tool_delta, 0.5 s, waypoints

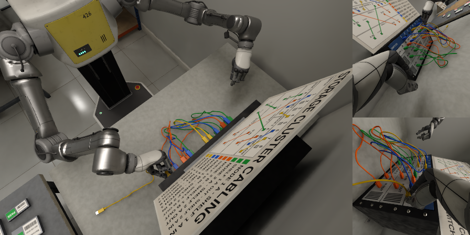R -40 718 68, 51 71 -49, 74 -6 67, 0, tips 17 39 134, 17 62 137, 7 48 68, -11 47 60. L 262 749 497, -8 97 -24, 11 25 96, 14, tips 15 -29 134, 17 -71 136, 7 -47 80, -11 -43 71. Base. Camera 941, -1 93 38, 100 1 0

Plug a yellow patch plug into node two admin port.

R495497510501500500500t504533484i508461479r500500500 L499500501500500500499t500499500i500500500m500500500r500499500 B500500500
